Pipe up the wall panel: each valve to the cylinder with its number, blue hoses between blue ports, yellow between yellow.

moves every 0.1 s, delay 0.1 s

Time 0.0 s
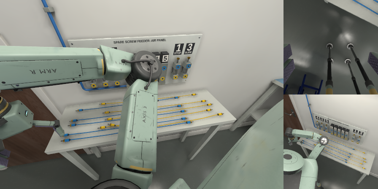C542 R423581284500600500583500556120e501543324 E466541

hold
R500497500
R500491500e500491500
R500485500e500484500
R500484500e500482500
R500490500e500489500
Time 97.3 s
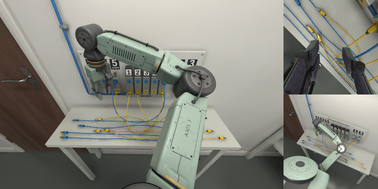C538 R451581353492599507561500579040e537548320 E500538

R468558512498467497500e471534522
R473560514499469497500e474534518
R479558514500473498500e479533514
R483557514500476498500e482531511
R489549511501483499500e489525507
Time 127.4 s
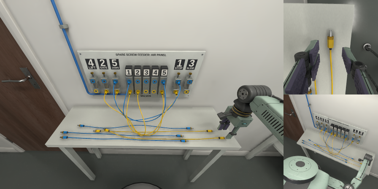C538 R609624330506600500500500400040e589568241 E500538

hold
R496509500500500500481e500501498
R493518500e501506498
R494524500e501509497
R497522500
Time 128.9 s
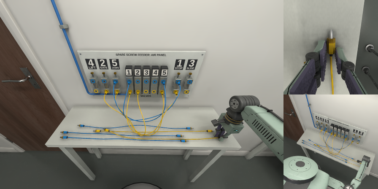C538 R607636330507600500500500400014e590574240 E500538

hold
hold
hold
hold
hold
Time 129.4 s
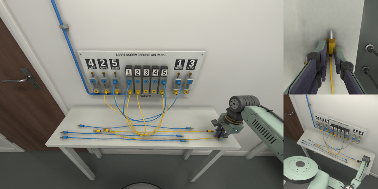C538 R607636330507600500500500400012e590574240 E500538

R493490500500497500500
R485478501500494500500
R473466504500489499500e497479500
R463461505499484499500
R454460506499479500500
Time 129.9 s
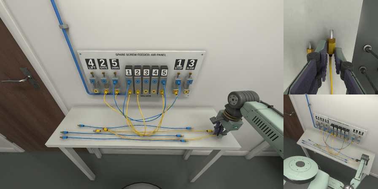C538 R601628330508600501508501400012e589569239 E500538

R451460507500476500500
R449461507500472500500e497482508
R448462507500470500500e496480510
R447462506500470500500
R446463506500469500500
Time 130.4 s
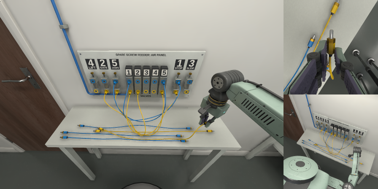C538 R577609334508600505550500414012e588560243 E500538

R448464505501469500500
R447464505501468500500e495487521
R446465507501469500500e493484526
R446467511500470500500e491484533
R447469517501472500500e489486540
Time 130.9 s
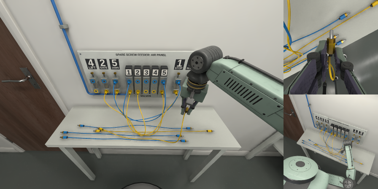C538 R549589336506599510589500454012e585552253 E500538

R447471521501474500500e485486545
R448475528501477500500e481486548
R453481534501480500500e478489550
R468497544501487500500e479496547
R484514550501493501500e483505541
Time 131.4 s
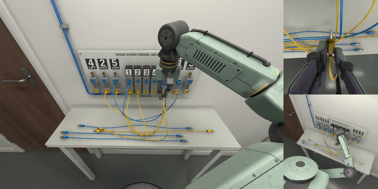C538 R522575348501599512600499496012e577545276 E500538

R496532540e493514527
R500541525e501519514
R501537513
R502528510
R501515506
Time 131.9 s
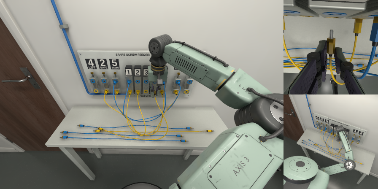C538 R518589366500599513600500503012e572551289 E500538

hold
hold
hold
R501502504
R502504507
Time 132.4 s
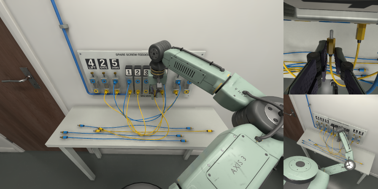C538 R518593367500599513600500503012e573553290 E500538

R501505508
R500504508
R500502509501500499500
R500500509
R501500507
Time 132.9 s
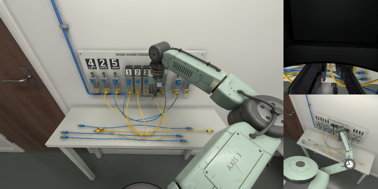C538 R518595371500599513600500503012e572554293 E500538

R501500506502500500508
R501500503504501500500
R500500501506501500500
R500500500510500500500e510500485
R500500500512500500500
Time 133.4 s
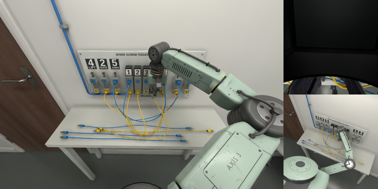C538 R518595372501599516600499502013e572554292 E500538

R501500500511500500500
R501500500507500500500
hold
hold
hold
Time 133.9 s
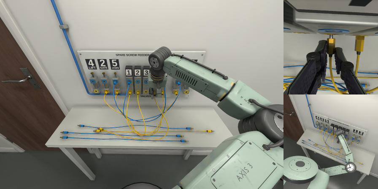C538 R518596371501595530600498503013e576556286 E500538

R500499501501501500490
hold
hold
hold
hold
hold
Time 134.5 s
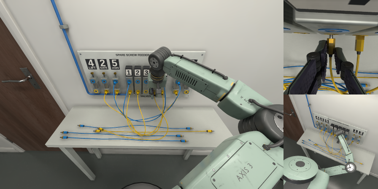C538 R518596371501595530600498502013e576556286 E500538

hold
hold
R501498503497500500500
R501497506493499501500
R501498510
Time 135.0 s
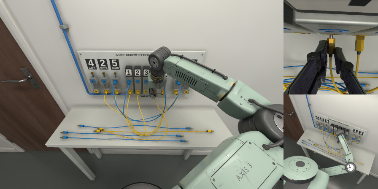C538 R518596371501596529600499503012e576555287 E500538

R501499513500500500500
R501500514503500499500
R501501516
R502501517
R501500514
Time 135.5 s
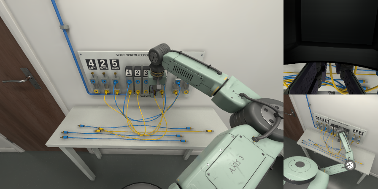C538 R518595374500597522600499504012e573555292 E500538

hold
R501500512
R501500505503501500500e501497496
R501499498502502500500e503497493
R501499496501502500500e503497493
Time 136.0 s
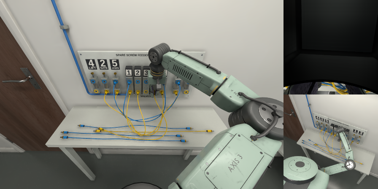C538 R518595374500598522600499504012e573555292 E500538

hold
hold
R501499497500501500511
hold
hold
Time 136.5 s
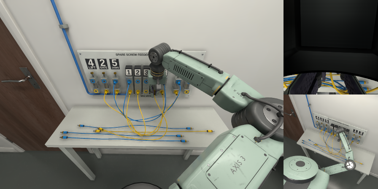C538 R518595373500597523600499503014e573554290 E500538

R500500499499500500500
R499499498
R495489490499498500500
R489479479500495500500
R476473468499490499500
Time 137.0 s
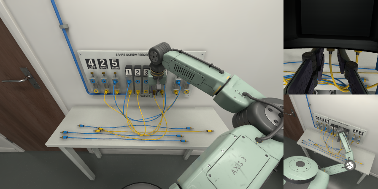C538 R518593371500598522600499503023e573553289 E500538

R465476462498486499500e495484497
R453482462497482498500e490485505
R446489463497479498500e485488514
R441498467496478498500e480492524
R439505471496477497484e476493530
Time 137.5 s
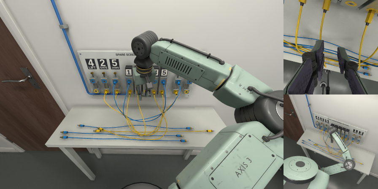C538 R498582353498598519596497529023e570547290 E500538

R436511474497475497500e469496536
R437516479497474497500e465498537
R438521483498474497500e461502539
R439526486498475497500e457514544
R441532490499475497500e453525546
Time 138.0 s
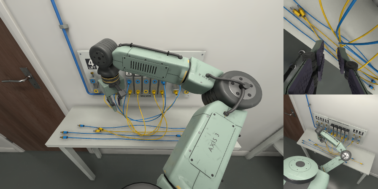C538 R467588341497599513574493567023e554544307 E500538

R444536494499476497500
R448541499500477497500
R451547502500478497500
R459552506500480498500e462524521
R468555508501482498500e471524516
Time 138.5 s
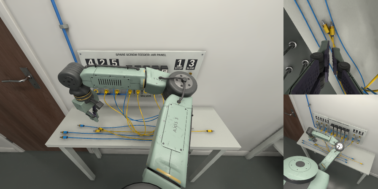C538 R439608338499599510540491591005e529556327 E500538

R490550508501487499500e490525509
R511541506501492499529e511521502
R526523504e526512495
R527508501500499501500e528505492
R519500500e520500493
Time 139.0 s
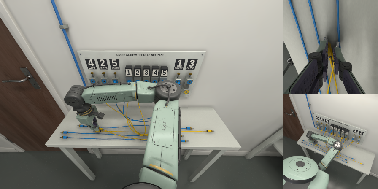C538 R436630341500599511519489598013e526566330 E500538

Re508499497
hold
hold
hold
R509501499498503500482
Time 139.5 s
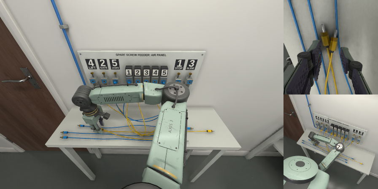C538 R440630341499599510519490598034e531566329 E500538

R517502497496507500500
R524502495494510500500
R524503494494510500500
R521507495495509500500
R514510497496506500500
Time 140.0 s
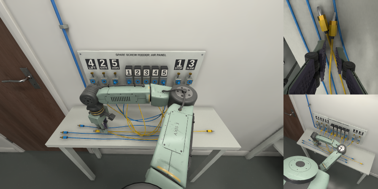C538 R449631339500600504531497595016e539569326 E500538

R507511498
R503510499499501500500
R501506500
hold
hold
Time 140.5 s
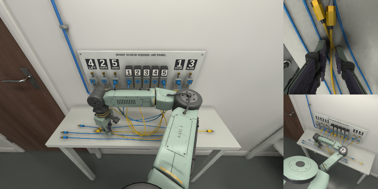C538 R453636338500600500536500593016e542572325 E500538

R500501500500500500484
Re499497500
hold
hold
hold
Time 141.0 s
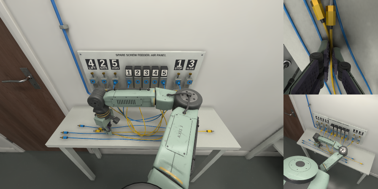C538 R453636338500600500536500593004e542571325 E500538

hold
hold
hold
hold
hold
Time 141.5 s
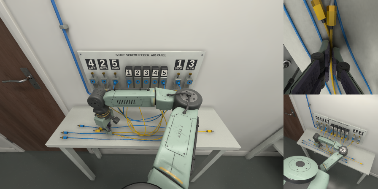C538 R453636338500600500536500593003e542571325 E500538

R498489502
R495480505
R487477513
R480484522
R476498526e471498512
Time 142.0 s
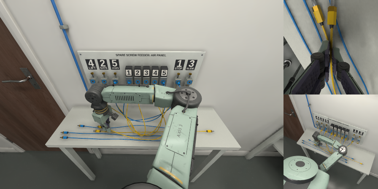C538 R450630341500600500536500593003e540569326 E500538

R477513525e474504511
R484520518501500500500
R490520511501500500515
R496513504
hold
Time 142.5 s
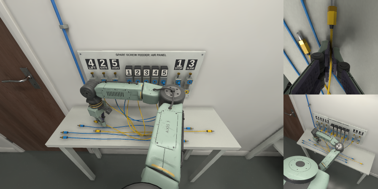C538 R441635351501600500536500593005e529571330 E500538

hold
R500500500
hold
hold
R491490503502499500516
R481482506505498500500
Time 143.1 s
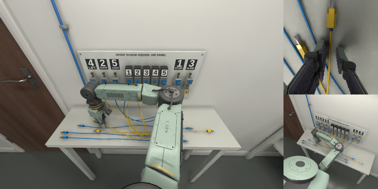C538 R440636351500600500536500593018e528572331 E500538

R473485508507497499500
R472494508508497499500e473490505
R480499506
R492499503503500500500
hold
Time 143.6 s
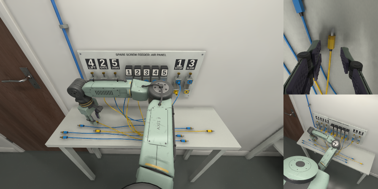C538 R429630355501599510532490594034e518567333 E500538

hold
R503507499500504500487
R505512499500507501500
R504514500500506501500
R502512501
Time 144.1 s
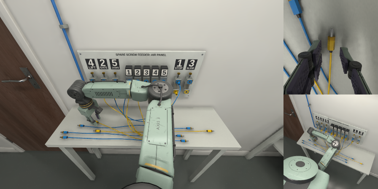C538 R430633355502599511537489592029e518568333 E500538

R500509500
R500506500
hold
R500503501500500500479
R500504501
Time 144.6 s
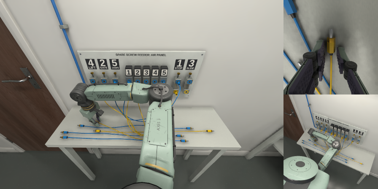C538 R430636355501599511539490591021e519570333 E500538

hold
hold
hold
hold
hold
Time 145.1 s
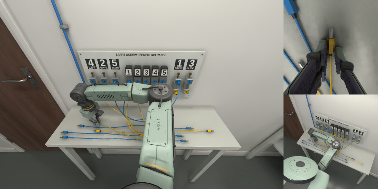C538 R430636355501599510539490591013e519571333 E500538

hold
hold
hold
R500490500499503500500e499492499
R499476498498508500500e499485498
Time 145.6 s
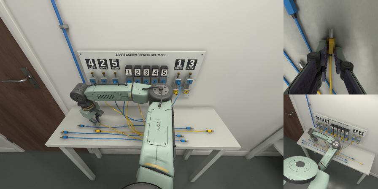C538 R430636355501599510540490591012e519570333 E500538

R496462494496516502500e497483498
R495456492495524504500e499482497
R497456493494528505500e502483496
R499456495493531506500e505484495
R500459498494531507500e508485494
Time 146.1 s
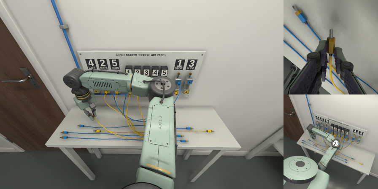C538 R429617352498600503570500571012e519562332 E500538

R501460503495531508500e511484493
R502461510496530508500e513485492
R503462518497531509500e511486493
R504470525498528508500e508490494
R503477531499525507500e504492496
